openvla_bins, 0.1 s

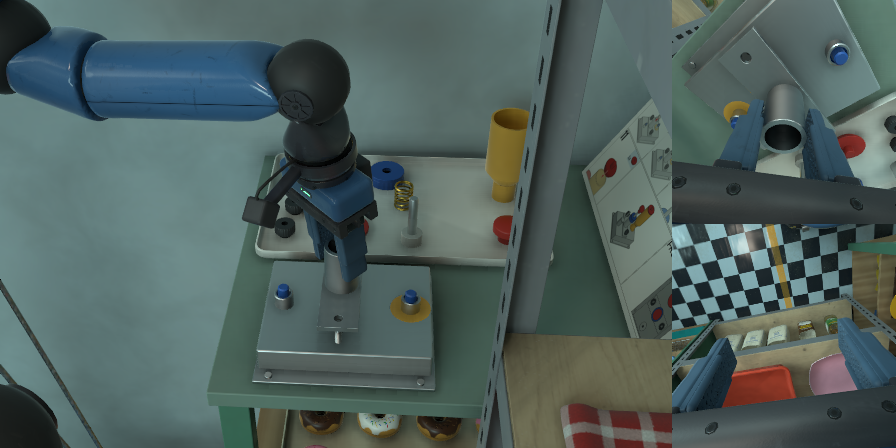R -154 281 486, 1 79 62, 9 -62 78, 94. L 4 34 879, 13 72 68, -61 -48 63, 38. Base. Camera 682, -1 -79 -62

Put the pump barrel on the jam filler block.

128 128 128 128 128 128 255 128 130 128 128 128 128 75 128 128 128
